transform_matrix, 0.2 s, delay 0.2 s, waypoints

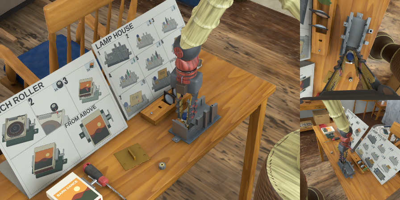R 527 27 86, 1 0 -100, -94 -35 -1, 25. Base. Camera -283 883 1206, 56 -49 -67, -68 -73 -4
matrix: 0.348 -0.938 0.007 0.527 -0.938 -0.348 0.005 0.027 -0.002 -0.008 -1.000 0.086; gripper: 0.025
base: 0.000 0.000 0.000

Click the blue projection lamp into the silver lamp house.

matrix: 0.349 -0.937 0.005 0.526 -0.937 -0.349 0.009 0.027 -0.007 -0.008 -1.000 0.087; gripper: 0.036
base: 0.000 0.001 0.000
